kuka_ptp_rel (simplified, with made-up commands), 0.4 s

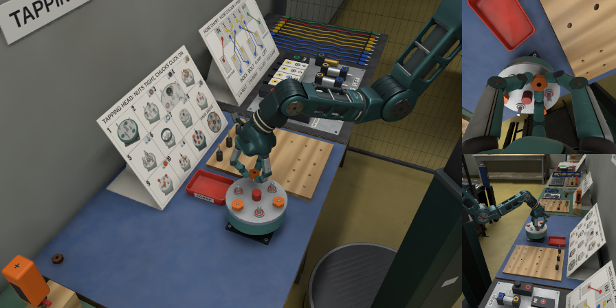R joints -85 21 87 -8 -69 -168, 136 483 109, 0 0 -100, -29 -96 0, 24, tips 0 -20 152, 17 10 152, -18 10 152. Torso joints 828. Base. Camera -535 771 846, 70 -23 -68, -32 -95 -1

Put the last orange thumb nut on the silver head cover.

PTP_REL {A1 -0.01, A2 -0.30, A3 -1.47, A4 -0.11, A5 1.75, A6 0.29}
GRIP(9.6)
